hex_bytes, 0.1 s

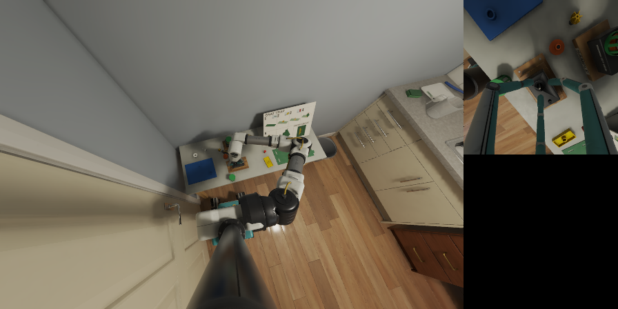R 19 1130 374, 0 100 5, 72 -4 69, 37, tips 0 -25 200, 22 13 200, -22 12 199. Camera 1211, 0 93 36, 100 0 0

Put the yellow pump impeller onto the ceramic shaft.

8FE8088077CD8D57DACA9800800800800800800800800800
